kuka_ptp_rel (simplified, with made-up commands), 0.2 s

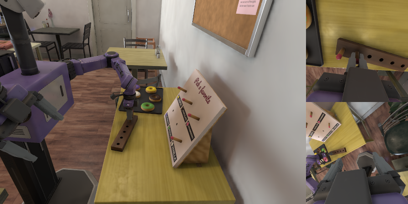R joints 152 93 83 112 1 -149 111, 340 -394 372, 36 32 -88, -20 -89 -40, 94. L joints 96 47 82 114 -56 -103 97, 449 144 61, 0 0 -100, -2 -100 0, 12. Torso joints 621. Camera 594 -702 658, -2 87 -50, 100 5 5

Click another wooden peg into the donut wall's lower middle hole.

R: PTP_REL {A1 0.02, A2 0.06, A3 0.05, A4 0.02, A5 0.12, A6 -0.12, A7 0.10}
L: PTP_REL {A1 3.67, A2 0.16, A3 0.22, A4 0.69, A5 2.91, A6 -1.62, A7 1.18}
L: GRIP(0.2)
